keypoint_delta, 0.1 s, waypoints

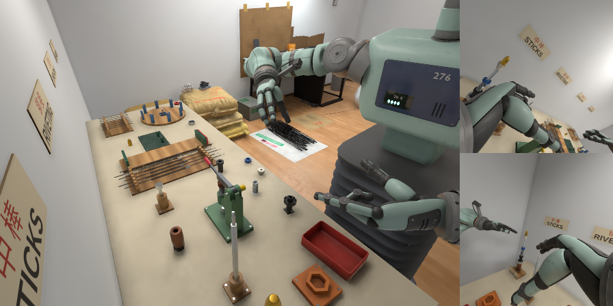R 104 235 508, 33 74 -59, -54 -37 -76, 81, tips 13 -10 103, 18 89 104, 3 90 105. L 161 233 282, -52 -1 85, 84 -19 51, 61, tips 13 11 103, 13 -89 104, 5 -36 62. Camera 578, -2 53 85, 100 4 0

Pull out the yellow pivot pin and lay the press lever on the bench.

R480502526501508538459564558t500500500i500500500m500500500 L500500500t500500500i500500500m500500501
